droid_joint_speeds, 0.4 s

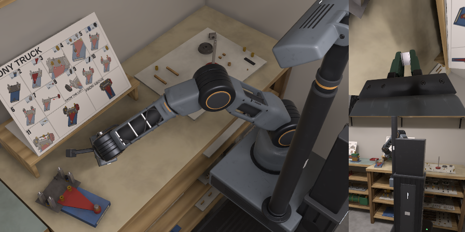R joints -55 43 84 -45 49 16, 473 406 100, 56 -14 -82, 75 -33 57, 17. Torso joints 505. Base. Camera -237 817 1186, 44 -48 -76, -73 -68 0

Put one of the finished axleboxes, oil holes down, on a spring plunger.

[-0.03, 0.02, -0.04, -0.20, -0.16, -0.91, 1.00, 0.000, 0.000, 0.000, 0.000]
